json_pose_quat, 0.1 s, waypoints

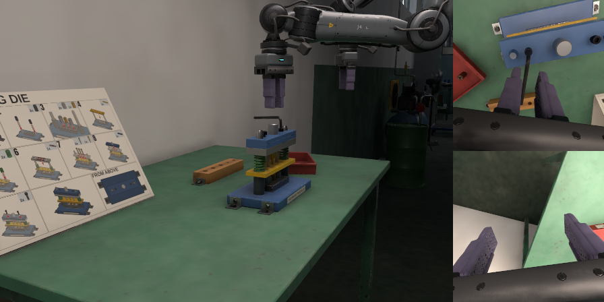R 244 -306 1102, 0 0 -100, 0 100 0, 94. L 553 225 1077, -2 3 -100, 74 67 0, 22. Base. Camera 646 1361 1160, 3 -98 -18, -100 -3 0
{"right": {"position": [0.244, -0.306, 1.102], "rotation": [0.000, 0.000, -1.000, 0.000], "gripper": 0.094}, "left": {"position": [0.553, 0.225, 1.077], "rotation": [0.017, -0.406, -0.914, -0.010], "gripper": 0.022}, "base": [0.000, 0.000, 0.000]}

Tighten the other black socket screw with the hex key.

{"left": {"position": [0.543, 0.232, 1.046], "rotation": [0.028, -0.399, -0.916, -0.011]}, "base": [0.000, 0.000, -0.001]}
